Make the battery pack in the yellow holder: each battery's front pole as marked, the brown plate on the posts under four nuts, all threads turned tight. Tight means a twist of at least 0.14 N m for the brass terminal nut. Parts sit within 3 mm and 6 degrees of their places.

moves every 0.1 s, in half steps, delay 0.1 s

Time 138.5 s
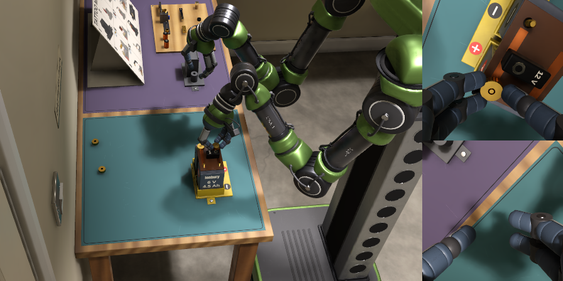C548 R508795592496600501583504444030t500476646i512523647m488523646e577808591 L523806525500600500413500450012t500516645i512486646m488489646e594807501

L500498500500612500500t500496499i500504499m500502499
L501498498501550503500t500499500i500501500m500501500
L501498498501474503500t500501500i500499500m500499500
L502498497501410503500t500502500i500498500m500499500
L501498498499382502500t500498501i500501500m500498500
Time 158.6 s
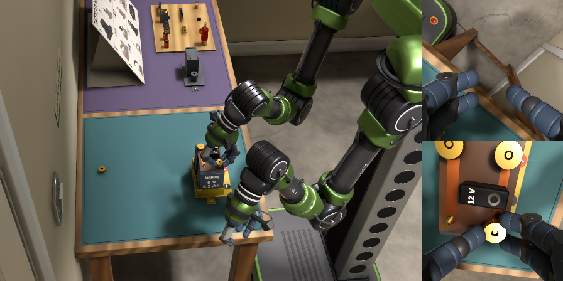C548 R525806508501600500595499532011t500485644i512514646m488513645e582805567 L535795442500600500433500426025t500521645i512479647m488480647e595808475

R501496503501610503500t500511496m500492498
R501496503501574503500t500508497i500492497m500494498
R501498503501532503500t500503499i500497499m500498499
R501498503499496502500t500499500i500501500m500501500
R502498501500446500500t500498500i500502500m500502500
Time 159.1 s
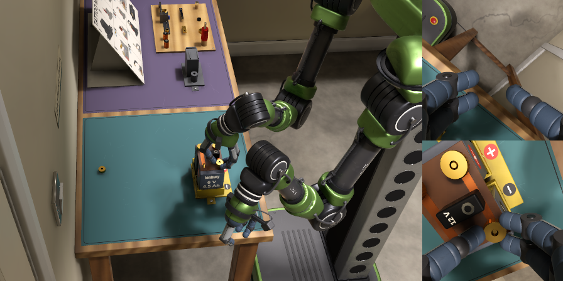C548 R525806508500600500597500475013t500484644i512515646m488514646e581802561 L535795442500600500433500426025t500521645i512479647m488480647e595808475

R502498501500402500500
R503500502500370500500
R503498502499364502500t500501500i500498499m500499500
R503498499497402501500t500510497i500491497m500492498
R503496499496456502500t500519492i500484494m500485494
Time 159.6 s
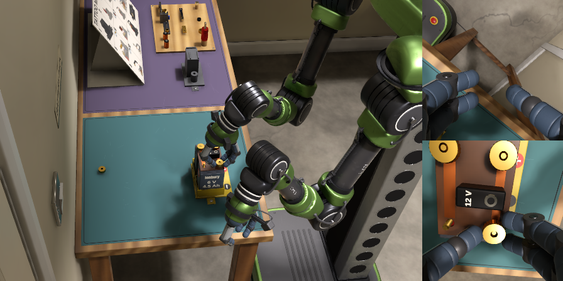C548 R526806508501600501588499548014t500484644i512515646m488514646e582805568 L535795442500600500433500426025t500521645i512479647m488480647e595808475

R502498501497524501500t500519491i500485494m500485494
R501498503500578500500t500512495i500490497m500490496
R501498503500618500500t500509496i500493497m500491496
R501498503501632503500t500510496i500492497m500490496
R502496501501610503500t500509497i500493498m500492497
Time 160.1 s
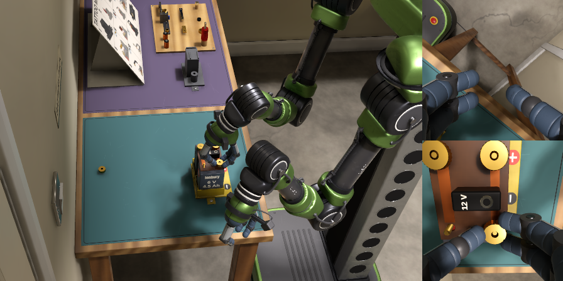C548 R525806509501600500599499515012t500485644i512514645m488514645e582805566 L535795442500600500433500426025t500521645i512479647m488480647e595808475

R502496501501574503500t500507497i500495498m500494498
R500496500499534502500t500503499i500498499m500498499
R502498501499498502500t500499500i500501500m500501500
R502498501500448500500t500498500i500502500m500502500
R502498501500404500500i500501500
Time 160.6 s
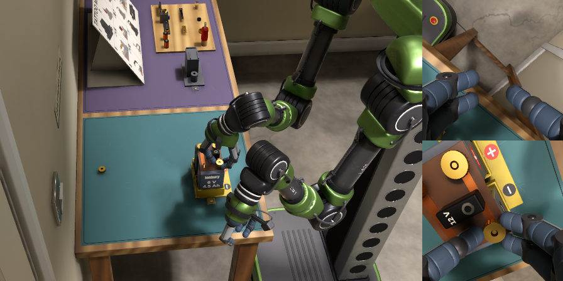C548 R525806508500600500598500479015t500483644i512515646m488515646e581802561 L535795442500600500433500426025t500521645i512479647m488480647e595808475

R502498501500372500500
R502498501499364502500t500497501i500502501m500499501
R502498501496402502500t500506499i500495499m500495499
R502498501496456502500t500516494i500488496m500488496
R501498503499524502500t500523489i500482492m500483492
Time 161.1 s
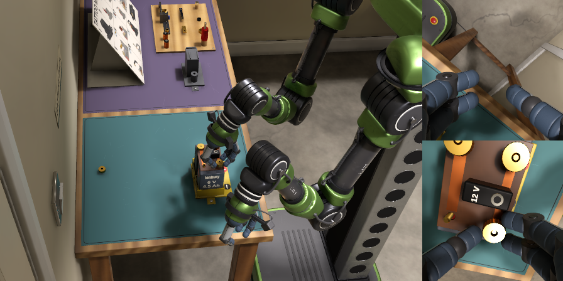C548 R525806508500600500585500552013t500484644i512515646m488514646e582805569 L535795442500600500433500426025t500521645i512479647m488480647e595808475

R501498503500578500500t500519491i500485493m500485493
R501498503500618500500t500514495i500488496m500488496
R501496503499632502500t500510496i500491497m500492497
R501496503501610503500t500510497m500492498
R501496503501574503500m500492497
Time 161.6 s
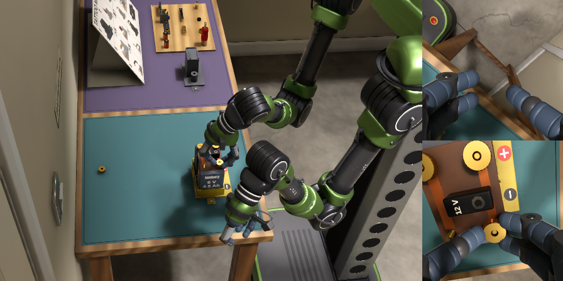C548 R525806508501600500600499496011t500485644i512514645m488512645e582804564 L535795441500600500433500426025t500521645i512479647m488480647e595808475

R501498503501540503500t500509497i500492498m500493498
R501498503t500510496i500491497m500492497
Rt500507498i500493498m500494498
R501498503500502500500t500506498m500495498
Ri500494498
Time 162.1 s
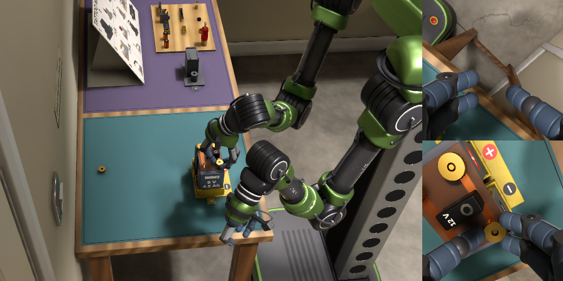C548 R525806509500600500596500472012t500484644i512515646m488513646e581802561 L535795442500600500433500426025t500521645i512479647m488480647e595808475

Rt500505498
R502498501500498500500t500504499i500496499m500497499
R502498501500492500500t500501500i500499500m500499500
R502498501500478500500t500499500i500501500m500501500
R502500501498440499500t500498500i500502500m500502500
R502500501498400499500t500498500i500502500m500502500
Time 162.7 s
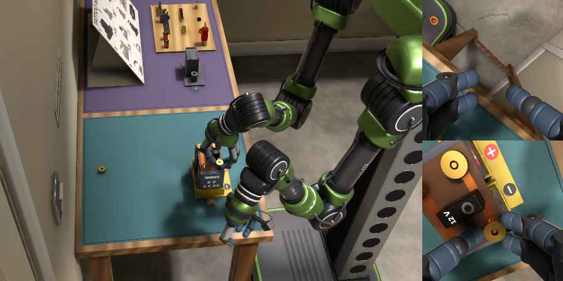C548 R525806508500600500598500478015t500483645i512516647m488514646e581802561 L535795442500600500433500426025t500521645i512479647m488480647e595808475

R503500502498370499500m500502500
R503498502499364502500t500502501m500499500
R502498501498402503500t500506498i500494498m500495498
R502496501498456503500t500514494i500488496m500489496
R502498501499524502500t500515493i500487495m500487495
